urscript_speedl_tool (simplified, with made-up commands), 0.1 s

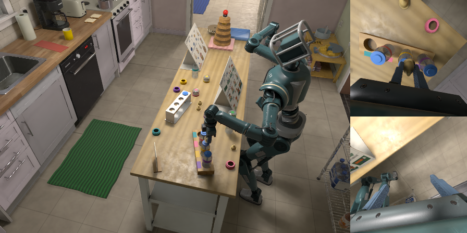R 740 1044 1927, 0 100 0, 56 0 83, 110. L 191 1123 1041, 0 100 0, 9 0 -100, 26. Base. Camera 1297, 0 67 74, 100 0 0

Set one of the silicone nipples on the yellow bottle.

right: speedl(in_tool([0.000, 0.000, 0.000, 0.00, 0.00, 0.00]), a=5)
right: rq_move(0)
left: speedl(in_tool([-0.002, -0.009, 0.000, 0.00, 0.00, 0.00]), a=5)
left: rq_move(199)
set_base([0.000, 0.000, 0.00])
